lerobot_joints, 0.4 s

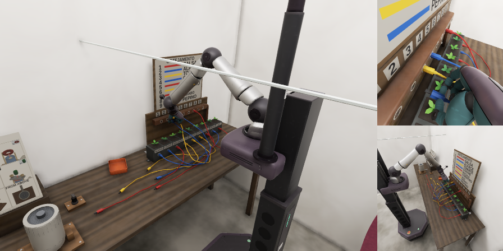R joints 0 59 14 83 106 -50 -18, 669 -17 209, 40 6 -91, -1 -100 -7, 1, tips 18 35 105, 19 58 107, 6 45 63, -10 43 56, -22 42 51. Torso joints 830. Base. Camera -361 864 834, 64 -64 -43, -70 -72 3
{"j1.pos": 0.1, "j2.pos": 58.7, "j3.pos": 14.2, "j4.pos": 83.2, "j5.pos": 105.5, "j6.pos": -50.1, "j7.pos": -17.8, "grip.pos": 1, "thumb_x.pos": 18.0, "thumb_y.pos": 35.4, "thumb_z.pos": 105.4, "index_x.pos": 18.7, "index_y.pos": 58.1, "index_z.pos": 107.4, "middle_x.pos": 6.4, "middle_y.pos": 45.1, "middle_z.pos": 62.9, "ring_x.pos": -10.0, "ring_y.pos": 43.2, "ring_z.pos": 55.6, "little_x.pos": -22.0, "little_y.pos": 42.2, "little_z.pos": 51.0, "t1.pos": 829.8, "forward.pos": 0.0, "left.pos": 0.0, "turn_left.pos": 0.0}

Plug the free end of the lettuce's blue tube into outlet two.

{"j1.pos": -0.2, "j2.pos": 60.2, "j3.pos": 13.9, "j4.pos": 81.7, "j5.pos": 105.0, "j6.pos": -49.8, "j7.pos": -17.5, "grip.pos": 0, "thumb_x.pos": 19.8, "thumb_y.pos": 55.4, "thumb_z.pos": 92.7, "index_x.pos": 22.8, "index_y.pos": 38.0, "index_z.pos": 93.2, "middle_x.pos": 6.4, "middle_y.pos": 44.4, "middle_z.pos": 62.8, "ring_x.pos": -10.2, "ring_y.pos": 43.4, "ring_z.pos": 55.4, "little_x.pos": -21.3, "little_y.pos": 41.4, "little_z.pos": 50.8, "t1.pos": 829.8, "forward.pos": 0.0, "left.pos": 0.0, "turn_left.pos": 0.0}
